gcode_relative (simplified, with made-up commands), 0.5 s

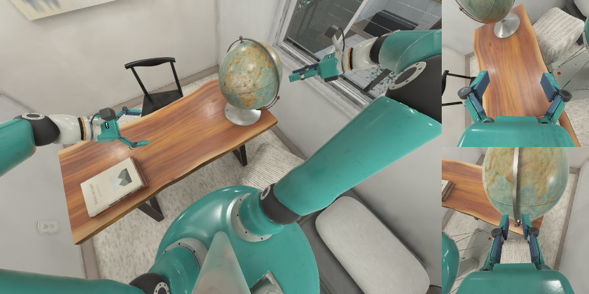R 378 -530 1120, 68 34 -65, 37 -92 -10, 26. L 493 40 1073, 5 -77 -63, -90 24 -36, 96. Camera 113 -33 1497, 38 -24 -90, -53 -85 0

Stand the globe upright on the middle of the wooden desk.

T1 G91 G1 X30.5 Y6.0 Z-29.8 A0.1 B0.1 C2.6 S25.8
